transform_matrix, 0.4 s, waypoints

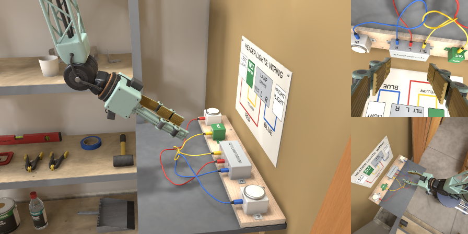R 813 300 192, 82 0 -58, 0 100 0, 80. Camera 694 -598 689, 11 88 -46, 99 -12 0
matrix: -0.576 0.001 0.817 0.813 0.004 1.000 0.002 0.300 -0.817 0.005 -0.576 0.192; gripper: 0.080

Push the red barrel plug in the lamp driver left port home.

done
